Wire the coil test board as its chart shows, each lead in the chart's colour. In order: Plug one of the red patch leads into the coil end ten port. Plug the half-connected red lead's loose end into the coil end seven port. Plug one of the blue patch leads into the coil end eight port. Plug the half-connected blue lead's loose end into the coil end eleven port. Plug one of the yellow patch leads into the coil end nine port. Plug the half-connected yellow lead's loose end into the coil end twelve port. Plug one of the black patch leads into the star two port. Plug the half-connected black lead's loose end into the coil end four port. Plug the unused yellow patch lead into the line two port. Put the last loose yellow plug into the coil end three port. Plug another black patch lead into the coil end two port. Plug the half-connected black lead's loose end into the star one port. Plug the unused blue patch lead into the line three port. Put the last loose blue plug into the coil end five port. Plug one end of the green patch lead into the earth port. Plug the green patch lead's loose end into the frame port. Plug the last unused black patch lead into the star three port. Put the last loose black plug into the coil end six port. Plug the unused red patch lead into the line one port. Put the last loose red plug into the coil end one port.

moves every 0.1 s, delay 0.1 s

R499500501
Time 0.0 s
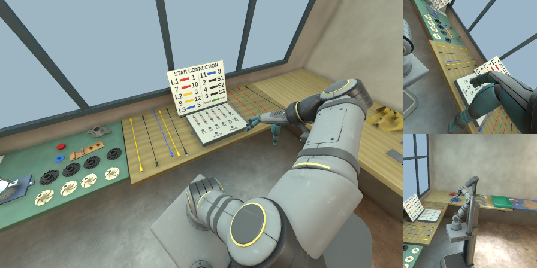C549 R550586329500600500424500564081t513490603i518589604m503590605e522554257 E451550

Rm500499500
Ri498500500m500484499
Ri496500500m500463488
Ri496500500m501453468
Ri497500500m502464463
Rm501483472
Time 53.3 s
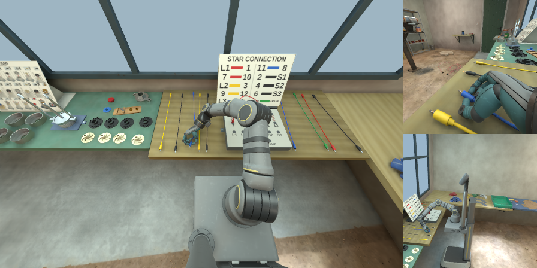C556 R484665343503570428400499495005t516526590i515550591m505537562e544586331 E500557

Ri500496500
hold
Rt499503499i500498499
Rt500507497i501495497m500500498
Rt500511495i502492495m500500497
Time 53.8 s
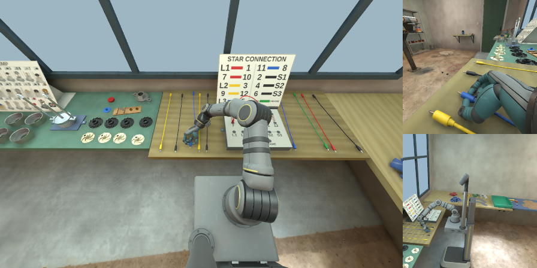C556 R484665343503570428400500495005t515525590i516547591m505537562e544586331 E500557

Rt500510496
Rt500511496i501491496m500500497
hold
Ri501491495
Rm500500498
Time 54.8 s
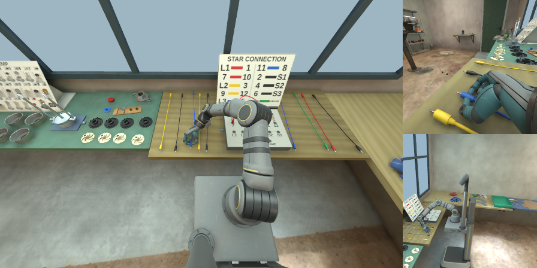C556 R484665343503570428400500495003t516526590i516546591m505538556e544586331 E500557

R501494500m500500498
R501490499t500509496i501492495m500500498
R501490499t501505498i501495497m500500498
R501493500t501503499i501497498m500500498
hold
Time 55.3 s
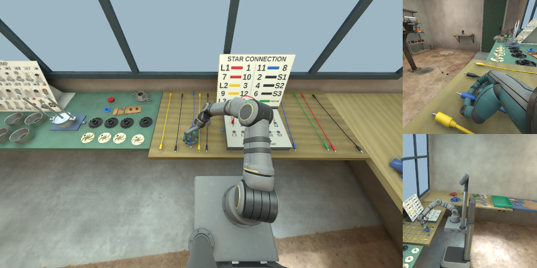C556 R484663343503570428400500495002t515527590i516547591m505538554e544584330 E500557

hold
hold
R498497496502499502500
R495493491505498504500t501505498i501495497
R489486482509497507500
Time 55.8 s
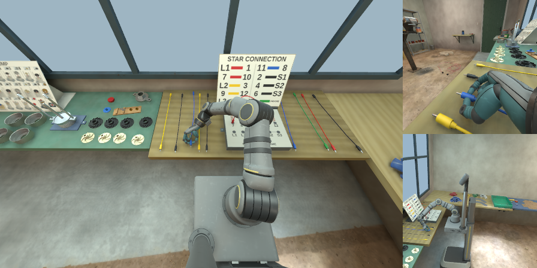C556 R484662343503570428400499495003t515527590i516547591m505538552e544583330 E500557

R484480474514496511500t501506498i501493497
R478472464518494516500
R474467457521493519500
R473462452521492520500
R473460449520491519500t502508497i501493495
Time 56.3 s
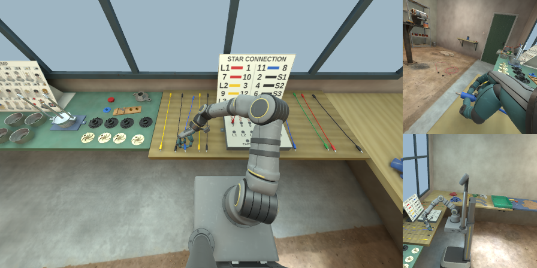C556 R476653331493583445402483486003t515527590i516546592m505538552e549571322 E500557

R475459448519489518500t502509497i501491495
R478458448517487517500t502510496i501490494
R486458451516485513500t502511495i502489493
R495459456515483509500t502513494i502487491
R509465467515483504500
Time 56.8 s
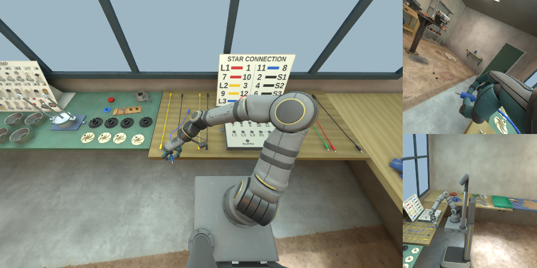C556 R465636310477592467414465463002t515527590i516546592m505538552e555558308 E500557

R522472478514483499500
R536482495513487496500
R546491509513491494500
R553498523512496495500e522498471
R557503531512500497500e525502475
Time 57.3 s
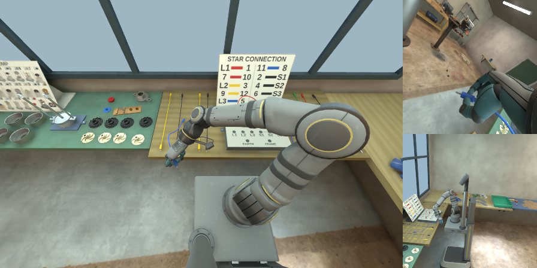C556 R476625303483597484425477439002t516528590i516546592m505538552e559549290 E500557

R558507538512503499500
R559510541512506501500
R558512544512508502500
R557513545512509503500e522510488
R555514546512510504500e519510491
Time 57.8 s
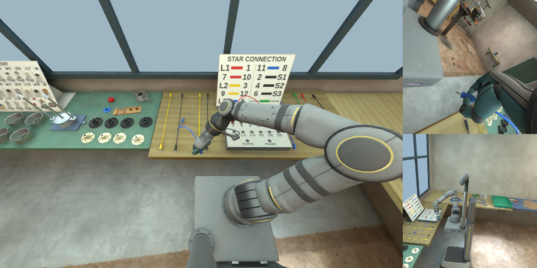C556 R500629319483599503422488439002t516528590i516546592m505538552e570551281 E500557

R555515547512511505500e520512494
R554515548513513505500
R554516549514513505500
R552516550515514505500
R552517550516515505500
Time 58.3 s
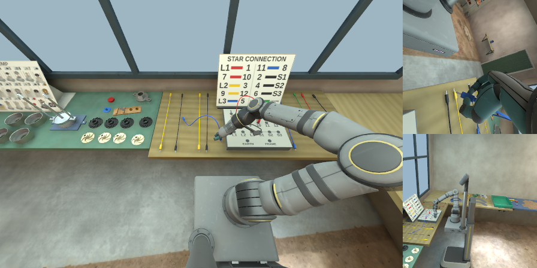C556 R522635340478594524413492451002t516528590i516546592m505538552e580557279 E500557

R551517550516515504500
R549518549517516503500
R546518547516515502500
R541517544516514501500
R535515538514512500500
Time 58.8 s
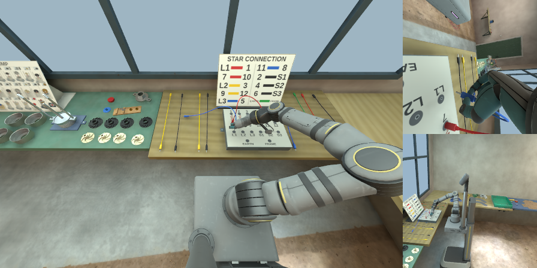C556 R543641362480584551405495469002t516528590i516546592m505538552e591568280 E500557

R529512532512511500500
R522510525509509500500
R516508518507507499500
R510505513t501509497i502490494
R506503508503503499500t501505499i501494496
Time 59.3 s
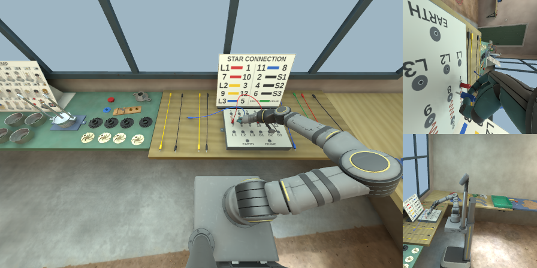C556 R555646376488574567401499483002t515528590i516546592m505538552e596577281 E500557

R504501505
hold
hold
hold
R499500500
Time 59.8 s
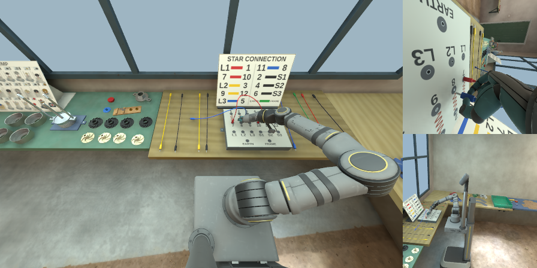C556 R557647378490572569401500486003t515527591i516546592m505538552e597579281 E500557

hold
R499500500
R497501501
R494503501
R494504501
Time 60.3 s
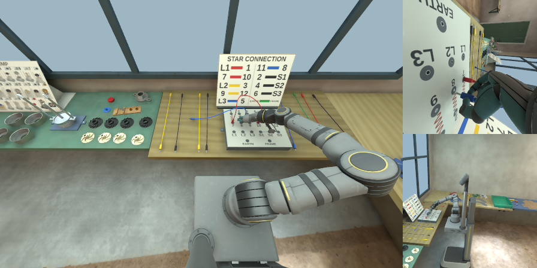C556 R557647378490572569401500486003t515527591i516546592m505538552e597579281 E500557

R496504500
R498503500
R499504500
R500504500
R500504500
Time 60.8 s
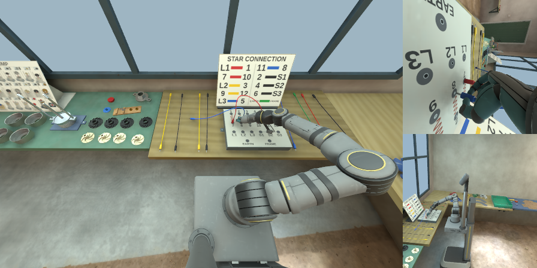C556 R555648378490572569401500486003t515527591i516546592m505538552e597579282 E500557

R501503499
R500502498
hold
R500501499t502507498i502493496
Rt502508497i502492495
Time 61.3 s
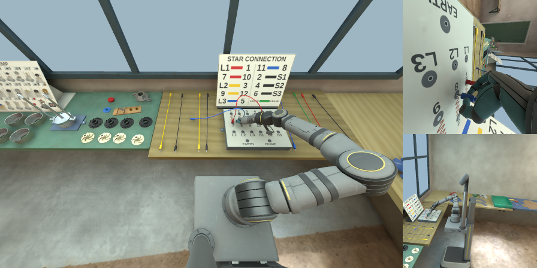C556 R555650378490572569401500486003t515527591i516546591m505538552e598580282 E500557

Rt502510496i502490494
Rt501512494i501489493
Rt501515492i501487491
R501503501
R503506501t501510496i502490495
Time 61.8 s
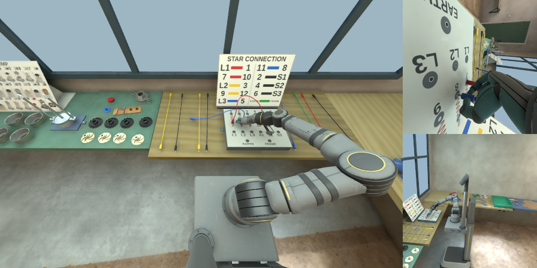C556 R555650377490572569401500486002t515527590i516547592m505538552e598580282 E500557

R502509501t502511495i502489494
R501511501t502513494i502487492
R500510500t503515493i504485490
R503508499t503517491i504483488
R504506500t504518490i504482487
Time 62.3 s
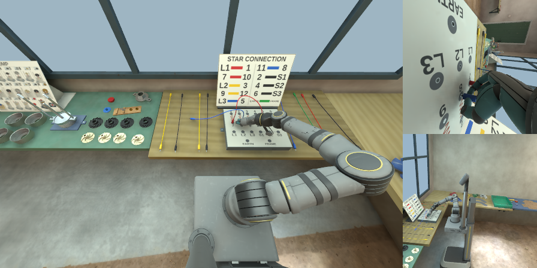C556 R555652378490572569401500486002t513528590i515547592m505538552e598582283 E500557

R505506502t505519489i505481486
R504505504
R502506505
R501506503
R501506502
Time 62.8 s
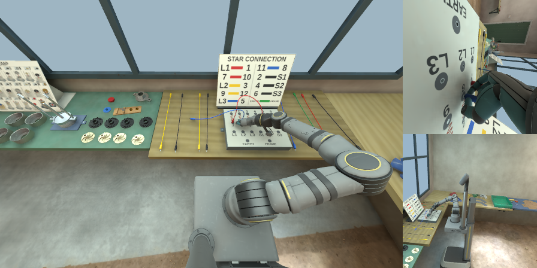C556 R556653378490572569401500486002t513529589i515548593m505538552e599582283 E500557

R502506500
hold
hold
hold
hold
